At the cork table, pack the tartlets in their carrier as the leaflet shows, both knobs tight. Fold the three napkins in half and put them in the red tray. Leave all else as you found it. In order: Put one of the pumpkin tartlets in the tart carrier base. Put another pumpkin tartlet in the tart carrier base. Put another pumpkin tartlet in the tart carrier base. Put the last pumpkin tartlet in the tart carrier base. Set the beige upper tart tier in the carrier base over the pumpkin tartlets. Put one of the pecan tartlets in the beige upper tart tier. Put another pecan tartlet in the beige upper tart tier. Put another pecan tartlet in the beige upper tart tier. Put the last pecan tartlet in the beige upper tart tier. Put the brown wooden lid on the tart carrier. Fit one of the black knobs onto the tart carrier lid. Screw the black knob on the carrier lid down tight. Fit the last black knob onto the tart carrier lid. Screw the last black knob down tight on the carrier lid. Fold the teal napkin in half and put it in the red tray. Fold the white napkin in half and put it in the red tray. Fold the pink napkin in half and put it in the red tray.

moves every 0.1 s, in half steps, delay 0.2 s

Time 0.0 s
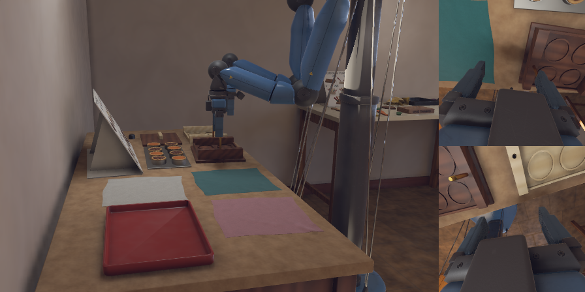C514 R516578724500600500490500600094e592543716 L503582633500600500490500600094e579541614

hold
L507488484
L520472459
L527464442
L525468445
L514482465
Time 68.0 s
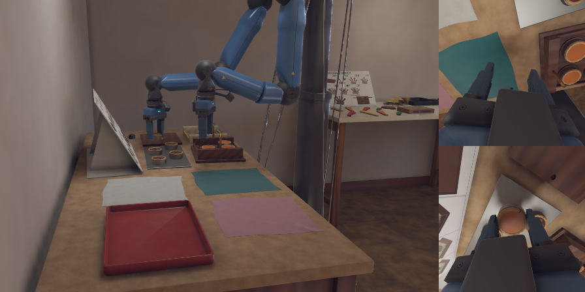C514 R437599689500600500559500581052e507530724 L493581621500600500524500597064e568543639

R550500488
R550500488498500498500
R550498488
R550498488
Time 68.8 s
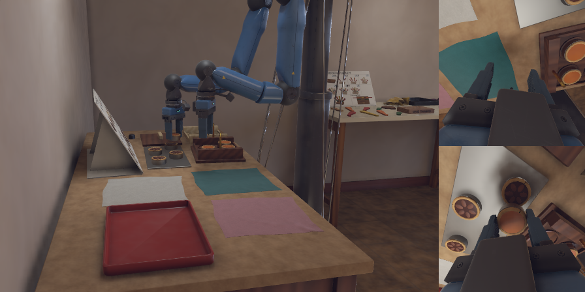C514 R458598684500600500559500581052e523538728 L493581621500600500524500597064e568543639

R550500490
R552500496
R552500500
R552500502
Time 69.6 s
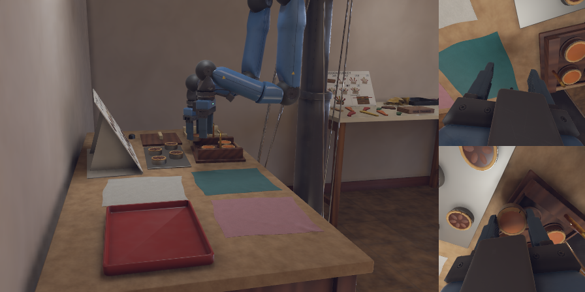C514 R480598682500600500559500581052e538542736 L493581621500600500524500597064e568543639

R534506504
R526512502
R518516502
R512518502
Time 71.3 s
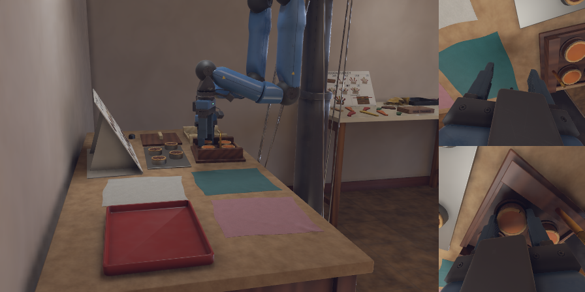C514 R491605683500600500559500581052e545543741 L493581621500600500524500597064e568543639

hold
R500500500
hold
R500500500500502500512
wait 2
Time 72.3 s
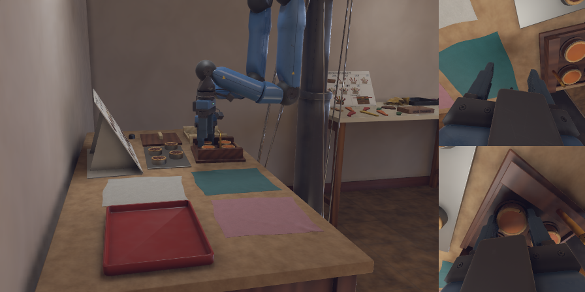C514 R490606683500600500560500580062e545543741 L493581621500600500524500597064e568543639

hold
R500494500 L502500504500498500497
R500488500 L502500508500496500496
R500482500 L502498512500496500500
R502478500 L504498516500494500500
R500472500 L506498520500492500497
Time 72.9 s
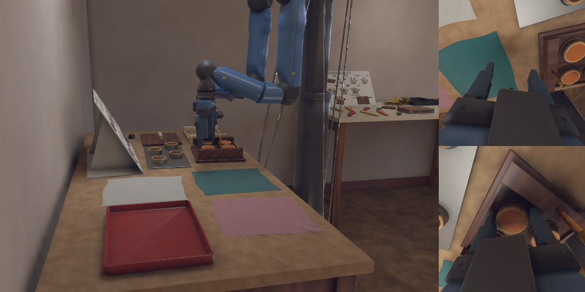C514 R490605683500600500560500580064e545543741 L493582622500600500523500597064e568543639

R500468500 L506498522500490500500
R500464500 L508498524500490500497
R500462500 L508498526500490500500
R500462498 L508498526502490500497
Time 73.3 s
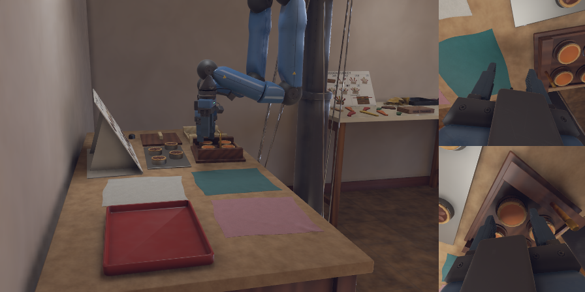C514 R490599683500600500560500580064e545543742 L494581626500600500517500599057e570543640

R500462498500496500500 L508498526502490500500
R500462500500484500500 L508498526500488500497
R500462502500472500500 L506498526500488500500
R502464504500466500500 L506498528500490500500
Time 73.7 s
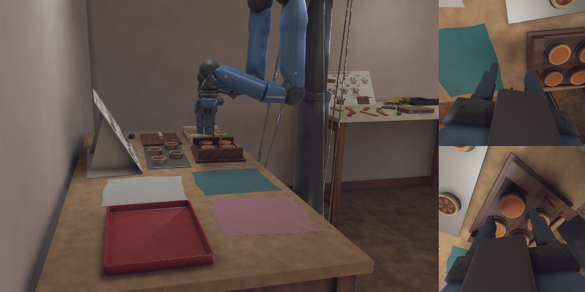C514 R490591683500600500559501581064e545543741 L496581632500600500510500600051e572543640

R502466506500464500500 L508496528500490500500
R502470516500464500500 L508496526500490500500
R504478526502464500500 L508498526500490500500
R506488534502464500500 L508498526500488500500
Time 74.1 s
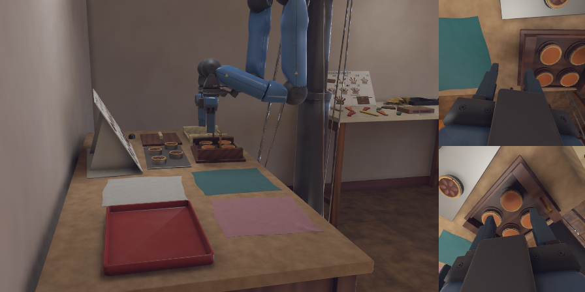C514 R491583684500600499538501592064e544543741 L497580638500600500501500600048e574543639

R506496536500464500500 L506498526502488500500
R506498536500466500500 L506498526502490500500
R506500532500470500500 L506498524500492500500
R504500528500474500500 L506498520500492500500
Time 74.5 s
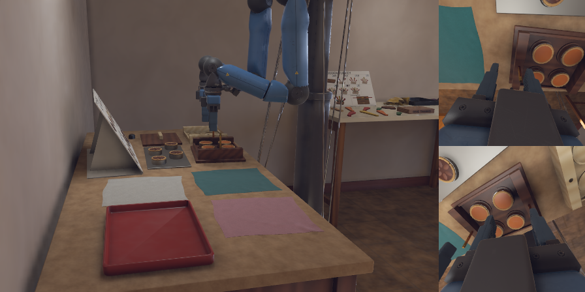C514 R492580690500600499511501599064e547543744 L499580643500600500492500600048e576543638

R504498524500478500500 L506498516500492500500
R504498518502482500500 L504500512500494500500
R502500514502486500500 L502500508
hold
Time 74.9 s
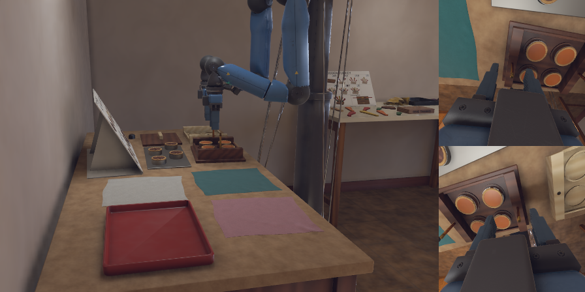C514 R493579697500600499490501600064e551543747 L500580648500600500486500599048e576542637

R500500502 L500498502
hold
hold
R498500512500500500497 L498500514500498500500
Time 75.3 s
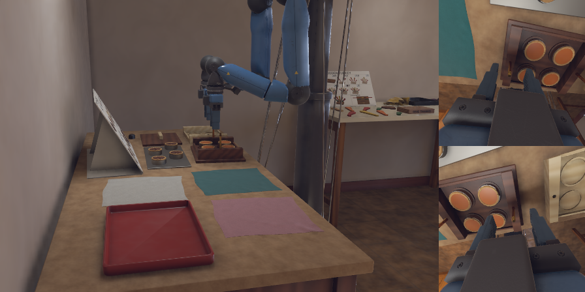C514 R493579699500600500484500599064e552543748 L500579649500600500485500599048e576542637

R496500526500500500496 L498500528
R494500540 L496500540
R492500552500498500500 L494500550
R490500564500498500497 L494500564
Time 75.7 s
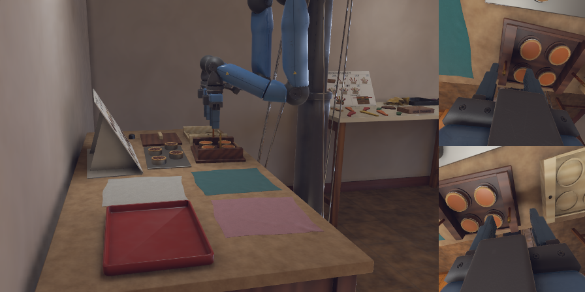C514 R492580702500600500484500599064e553543749 L500580653500600500484500599048e575543637

R489500574 L493500574502498500500
R487500582502498502497 L491500582
R487500588 L491500588500498500500
R487500590500498500497 L491500590500498500500
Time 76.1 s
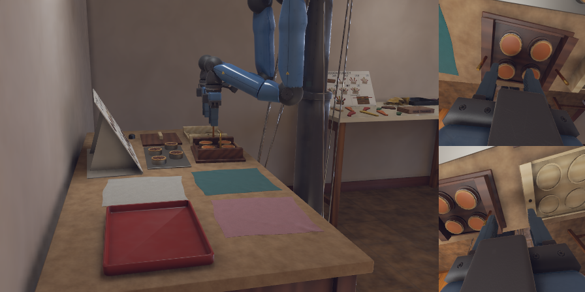C514 R490580717500600499483501599054e559543750 L498580668500600500483500599048e570543637

R487500590 L491500590502498500500
R485502590502498500497 L491500588502498500500
R485502590 L491500588502498500500
R485500590 L491500590502498500500
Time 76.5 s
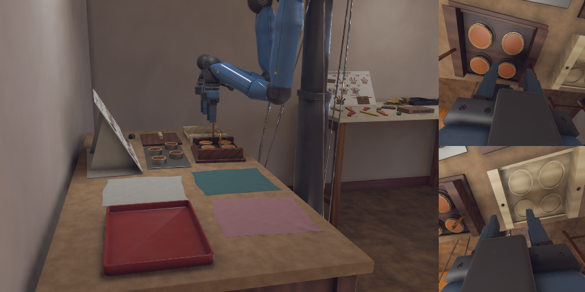C514 R487580737500600499482501598048e563542748 L496580687500600500482500598048e560543642

R485500590502498500500 L491500590502498500500
R485500590 L491498590500498500500
R485502590502498500500 L491502588500498500500
R487514586 L493510578502498500500
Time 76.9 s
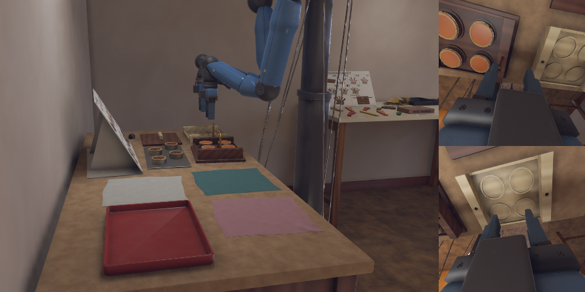C514 R484580756500600499480501598048e560542744 L494580707500600500480500598048e551541652

R489524576502498500500 L496510546
R492518546 L498504512
L500500498
R498498500
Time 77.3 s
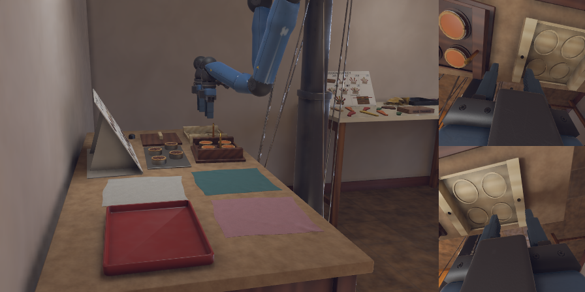C514 R481583772500600499479501598048e553543744 L493582720500600500479500598048e545538662

hold
hold
hold
R504510506 L488504504
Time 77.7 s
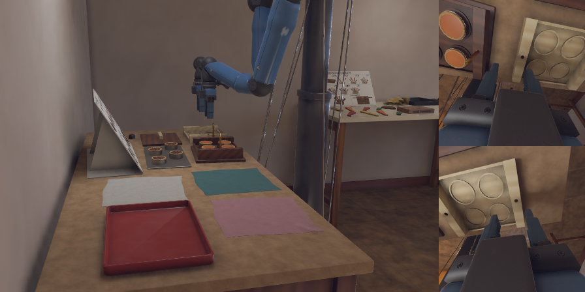C514 R481583774500600500479500598048e552543744 L493582720500600500479500598048e545538661

R508518508 L476510508
R510526512 L466520512
R512534514 L462528516500498500500
R512540512500498500500 L468538520
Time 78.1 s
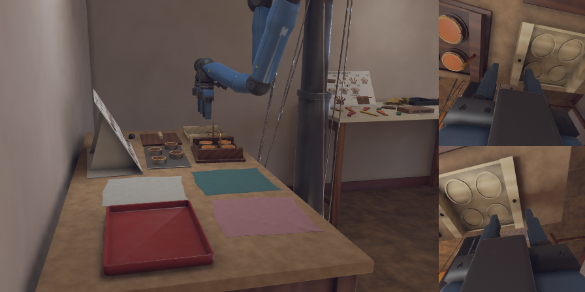C514 R482586776500600500479500598048e553543744 L489583722500600500479500598048e543537663

R508542510 L480548520
R504542506502500502500 L492554512
R502540502 L498552506500500502500
R502532500 L500544502
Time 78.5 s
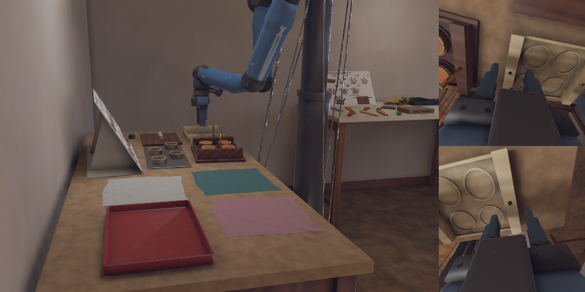C514 R484595778500600500478500598048e555543742 L483593725500600500478500598048e538535667

R500524498500498500500 L500532500
R500512500 L500516500500498500500
R500504500 L500504500
R500500500
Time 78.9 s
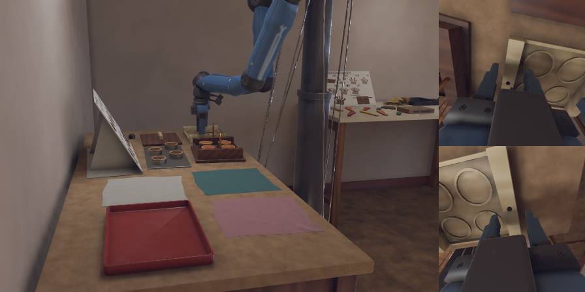C514 R484602778500600500477500597048e556543742 L483602726500600500478500598048e538534668

hold
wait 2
R500512498 L502512498
R500524496 L502526498
R500530498500502500500 L500532498500502500500
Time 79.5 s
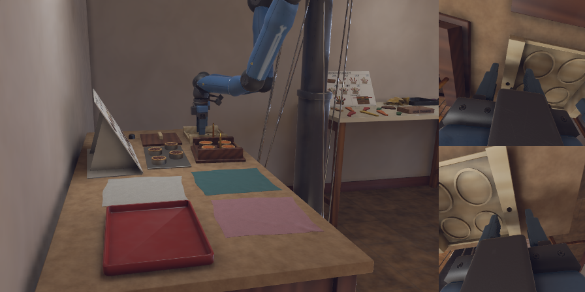C514 R484602778500600500477500597048e556543742 L483602726500600500477500597048e537534668

R500528500 L500528500
R500516500 L500518500
hold
hold
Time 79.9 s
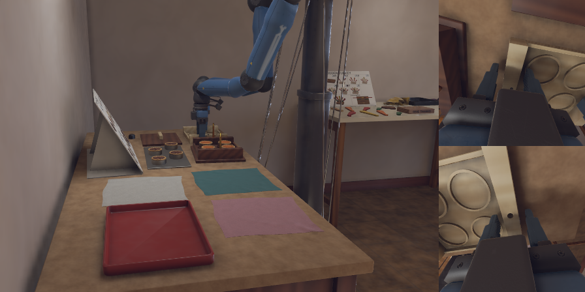C514 R484608778500600500478500598048e556543742 L483608726500600500478500598048e537534669

hold
hold
R500500500500500500460 L500498500502500500460
R500500500500500500460 L500498500502500500460
R500500500500500500460 L500500500500500500460
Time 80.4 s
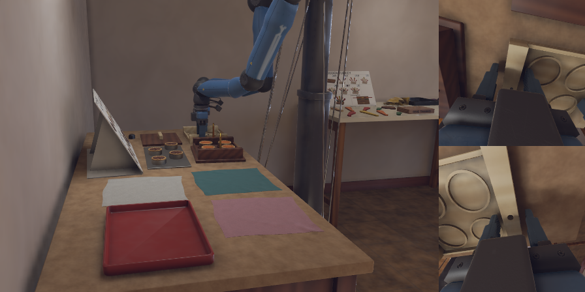C514 R484609778500600500478500598048e556543742 L483609726500600500478500598048e537533669

hold
R500500500500500500464 L502500500500500500462
hold
hold
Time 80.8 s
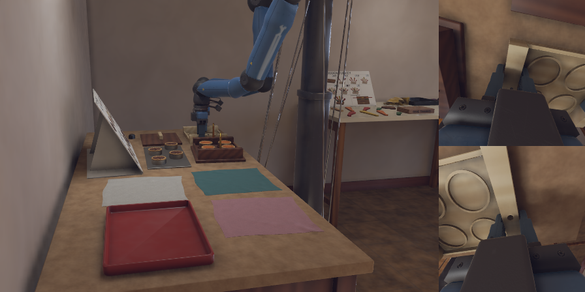C514 R484609778500600500478500598026e556543742 L483609726500600500478500598026e537534668

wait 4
R500490500 L500490500
R500480500 L502480500
R500470500 L500470500
R500464500 L502466500
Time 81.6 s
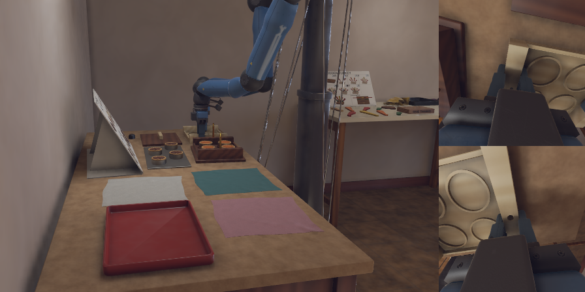C514 R484608778500600500478500598026e556543742 L483608726500600500478500598026e537534668

R502458500 L502458498
R502452500 L502452498
R500446500 L500446500
R500440500 L500440500
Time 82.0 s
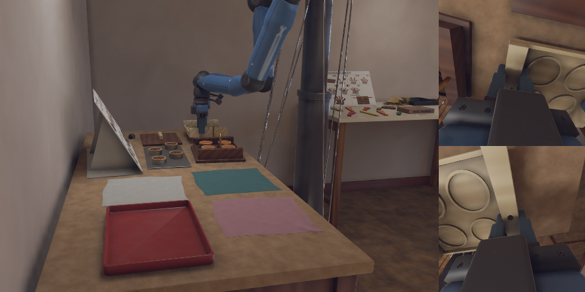C514 R484599778500600500478500598026e556543742 L483600726500600500478500598026e538534667

R500434498 L500434498
R500432492 L502432492
R506440476 L506440474
R510452456 L510454456
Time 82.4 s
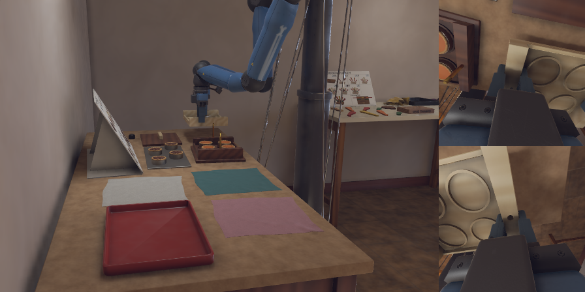C514 R484586777500600500478500598026e555543742 L483586725500600500478500598026e538534667

R514472440500502500500 L512472440500502500500
R517490432 L513490432
R517498430500504500500 L513498430500502498500
R515500430 L511498430500502498500
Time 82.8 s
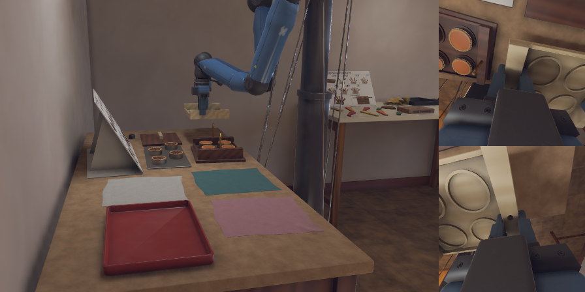C514 R486578767500600500479500598026e558543742 L485578715499600500479499598026e541537662

R515500430498502500500 L511498430498502500500
R515502430498502500500 L513500430498502500500
R517500430 L513500430
R517500430498502500500 L513498430500502500500
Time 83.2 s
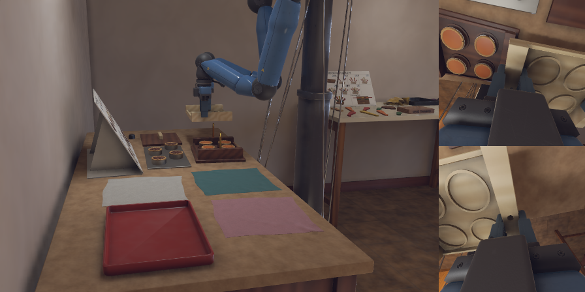C514 R490578752500600501481499598026e566542743 L488578700500600501480499598026e548540653

R517500430498502500500 L513498430
R515500430498502500500 L513500430498502498500
R515500430498502500500 L513500430498502498500
R515500430498502500500 L513500430500502500500
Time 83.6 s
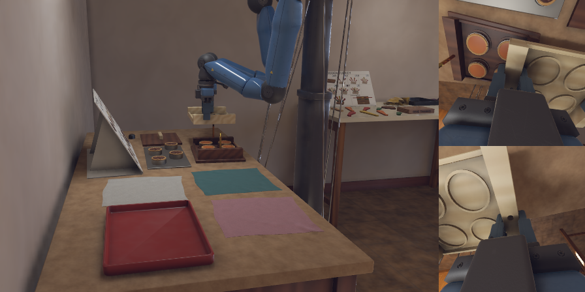C514 R494578736500600501482499598026e569541748 L491578684499600501482499598026e555542645

R515500430 L511498430500502500500
R515500430498502500500 L511498430
R515500434498502500500 L511498434498502498500
R516500438498502500500 L512500438498502498500
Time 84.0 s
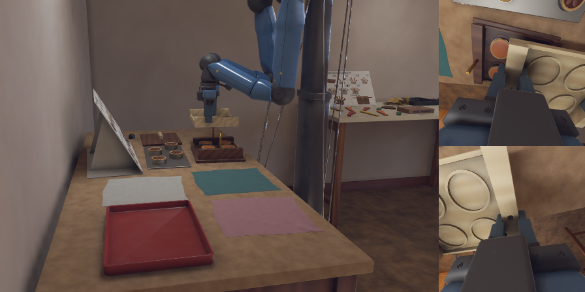C514 R497578721500600501483499599026e567541753 L493578669499600501483499599026e563543639

R514500446 L512500446498502500500
R512500452498502500500 L510500452
R510500458 L508500458
R508502464 L508502464
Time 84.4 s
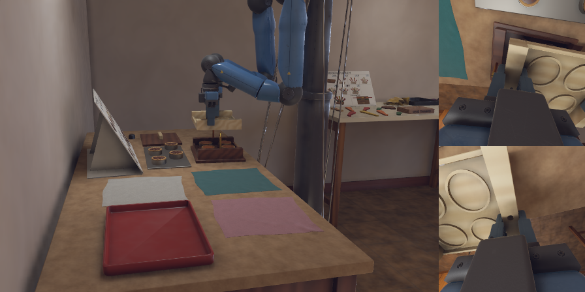C514 R500578708500600501484499599026e561542754 L496578656500600501484499599026e570543637

R506506474 L506504474
R504508482 L504506482
R502504490 L502504490
L500500496500500500500
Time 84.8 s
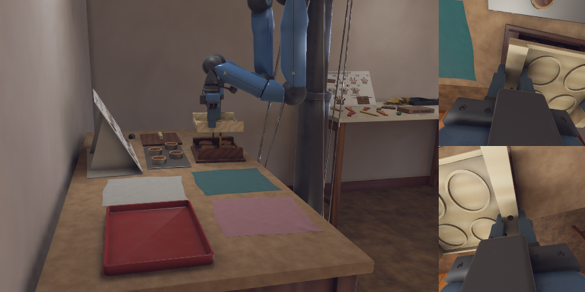C514 R502579701500600500485500599026e558542753 L497579649500600500485500599026e573543637

L500500500
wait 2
R500500502
R500502502 L500502502
R500504502 L500504502
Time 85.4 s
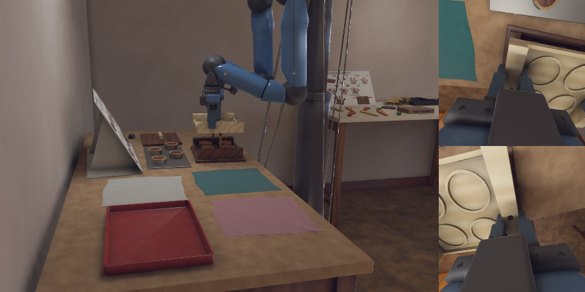C514 R502579700500600500485500599026e557543753 L497579648500600500485500599026e574543638

R500504500 L500506500
R500504500 L502506500
R500504500 L502506500
R500504500 L500504500
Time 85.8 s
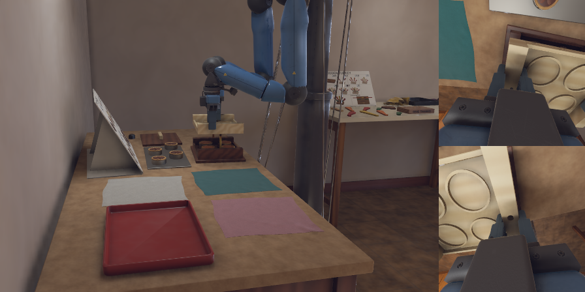C514 R502580700500600500485500599026e557542753 L497580648500600500485500599026e574543638

R500504500 L500504500
R500506500 L500506500
R500504500 L502506500
R500502500
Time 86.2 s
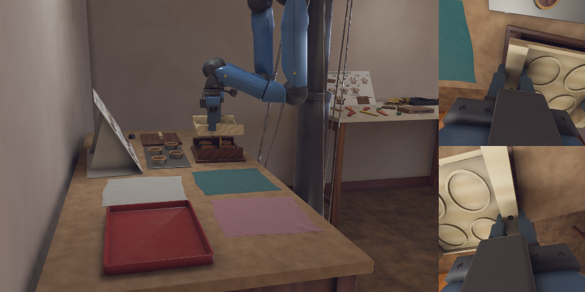C514 R502582700500600500485500599026e558542754 L497582648500600500485500599026e574543637

hold
hold
L500498500
hold
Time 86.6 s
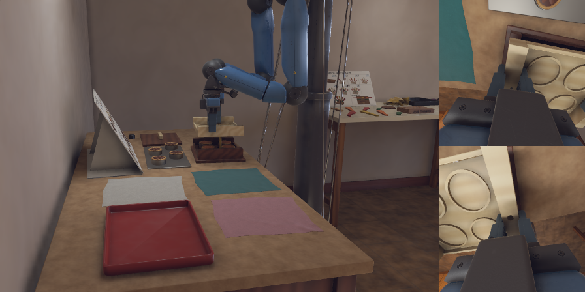C514 R502583700500600500485500599026e558542754 L497583648500600500484500599026e575543637

R500502500 L500504500
R500508500 L500508500
R500500500500500500500 L500500500
hold
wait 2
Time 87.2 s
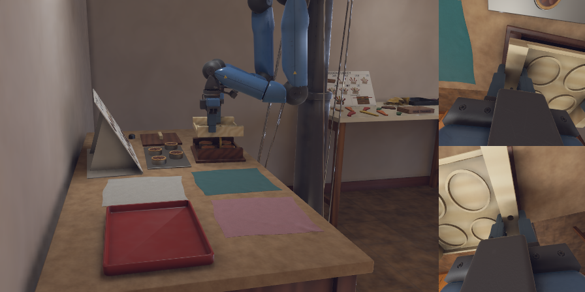C514 R502583700500600500485500599026e558542754 L497583648500600500485500599026e574543637

hold
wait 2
R502498500 L502498498
R502498498
hold
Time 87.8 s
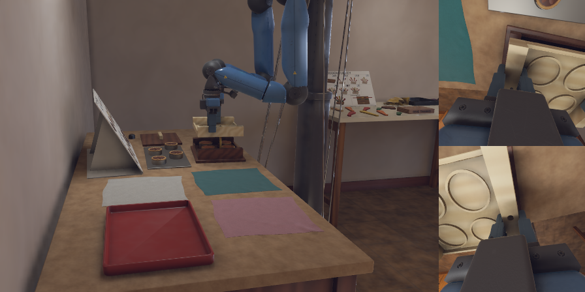C514 R502583700500600500485500599026e558542754 L497583648500600500485500599026e574543637

R500502500 L500502500
R502504500 L500504500
R502504500 L500504500
R500504500 L500502500
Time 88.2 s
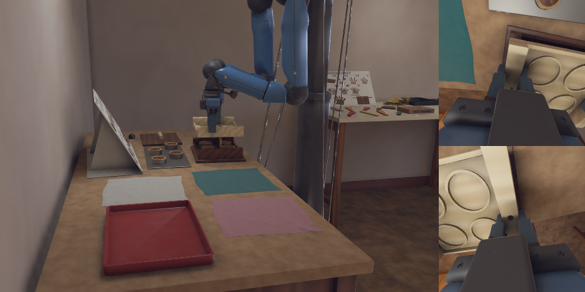C514 R502583700500600500485500599026e558542754 L497583648500600500485500599026e575543637

R500504500500500500500 L500504500
R502504500 L500504500
R502504500 L502504500
hold
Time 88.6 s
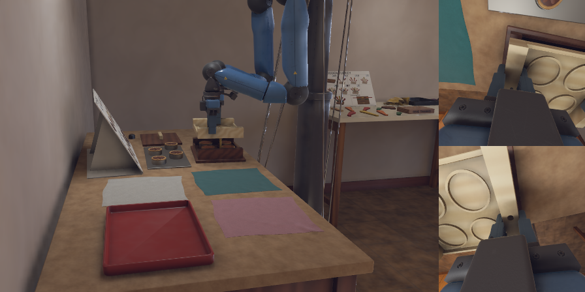C514 R502585700500600500485500599026e558542754 L497585648500600500485500599026e575543637

hold
hold
R500502500 L500502500
R500506502 L500506500
R500510502 L500508500
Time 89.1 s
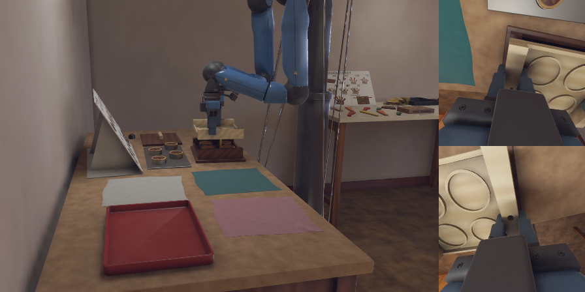C514 R502586700500600500485500599026e558542754 L497586648500600500485500599026e575543637

R500510500 L502510500
R502510500 L502510500
R500510500 L500510500
R500510500 L500510500
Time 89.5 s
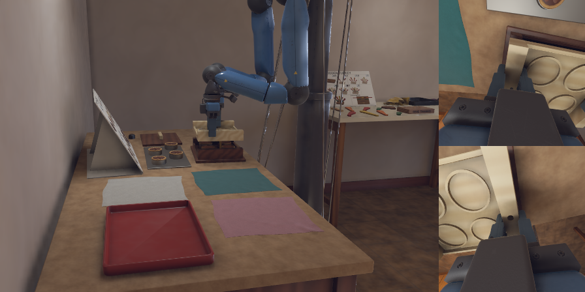C514 R502588700500600500485500599026e559542755 L497588648500600500485500599026e576543637

R500508502 L500508500
R500508502 L500508500
R500510500 L500510500
R502510500 L502510500
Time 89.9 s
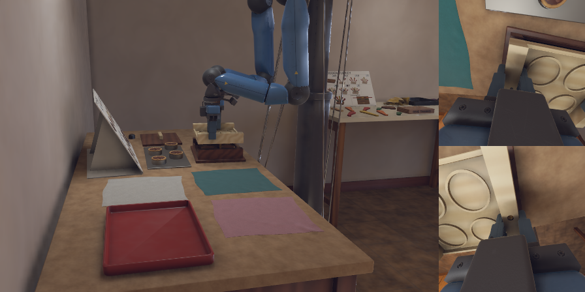C514 R502590700500600500485500599026e559542755 L497590648500600500485500599026e576543637

R502510500 L502508500
R500510500 L500508500
R500508500 L500510500
R500508502 L500508500
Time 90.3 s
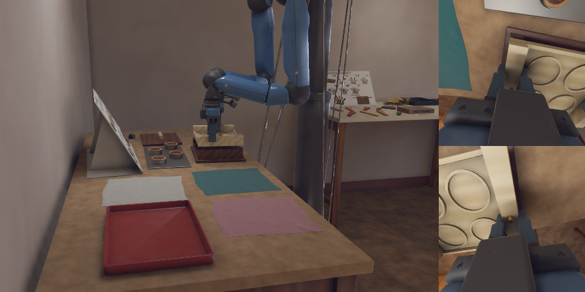C514 R502593700500600500485500599026e559542755 L497593648500600500485500599026e576542637

R500510500 L500508500
R502508500 L500508500
R500504500 L500504500
R500502500 L502502500
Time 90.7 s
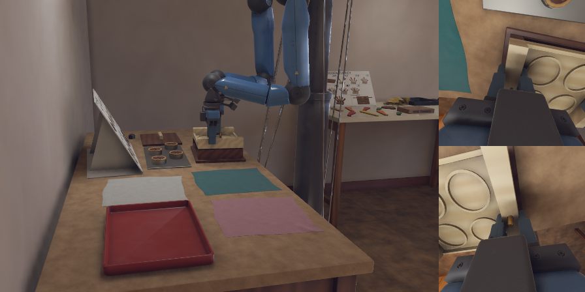C514 R502595700500600500485500599026e559542755 L497595648500600500485500599026e577542637

R500504500 L500504500
R500506500 L500506500
R500500500 L500500500
hold
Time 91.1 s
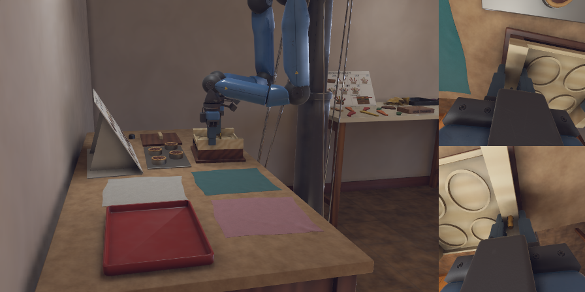C514 R502596700501600500485500599026e559542755 L497596648500600500485500599026e576542637

hold
hold
hold
hold
